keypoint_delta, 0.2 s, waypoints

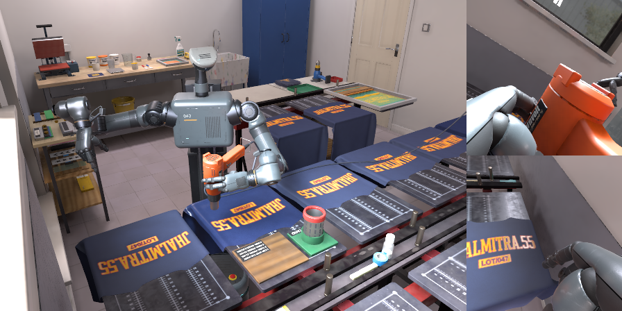R -553 625 1270, 33 92 23, -19 31 -93, 71, tips 17 -13 122, 29 105 124, 6 44 75, -13 40 67. L -88 690 1205, -77 31 57, 62 10 78, 75, tips 17 -4 124, 28 -100 125, 6 -91 125, -14 -43 56. Base. Camera 937, -1 44 90, 100 2 0

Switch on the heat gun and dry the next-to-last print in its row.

R500500501499501495501498503t500500500i500500501m500501500r500500500 L513498496491500487510503511t508451488i500516503m498523497r500500500 B500500500
